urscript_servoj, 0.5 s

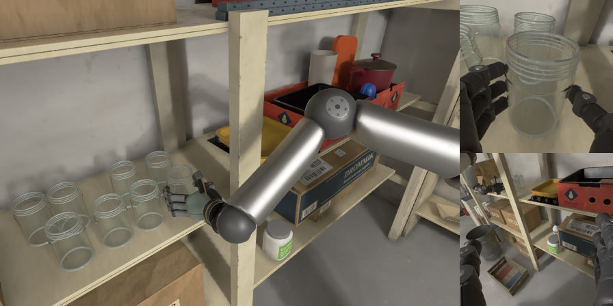R joints 45 45 -18 114 -65 31 165, 484 -58 1202, -1 99 -17, 99 -1 -13, 126, tips 0 -75 145, 23 74 147, 0 74 147, -23 74 147. L joints 140 65 89 82 82 -46 -123, 226 902 1057, 72 66 -21, 68 -74 2, 69, tips 0 45 145, 23 -42 147, 0 -42 147, -23 -40 146. Torso joints 726. Camera -403 717 1568, 85 8 -52, 8 -100 -1
servoj([0.7914, 0.7867, -0.3179, 1.9950, -1.1308, 0.5448, 2.8771]) # right
rq_move(0) # right
set_thumb([0.000, -0.075, 0.145]) # right
set_index([0.023, 0.074, 0.147]) # right
set_middle([0.000, 0.074, 0.147]) # right
set_ring([-0.023, 0.074, 0.147]) # right
servoj([2.4484, 1.1369, 1.5593, 1.4388, 1.4383, -0.8000, -2.1472]) # left
rq_move(115) # left
set_thumb([0.000, 0.045, 0.145]) # left
set_index([0.023, -0.042, 0.147]) # left
set_middle([0.000, -0.042, 0.147]) # left
set_ring([-0.023, -0.040, 0.146]) # left
set_torso([0.726])

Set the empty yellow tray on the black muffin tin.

servoj([2.4483, 1.1358, 1.5600, 1.4405, 1.4385, -0.8022, -2.1474]) # left
rq_move(111) # left
set_thumb([0.000, 0.046, 0.145]) # left
set_index([0.023, -0.043, 0.147]) # left
set_middle([0.000, -0.043, 0.147]) # left
set_ring([-0.023, -0.041, 0.146]) # left
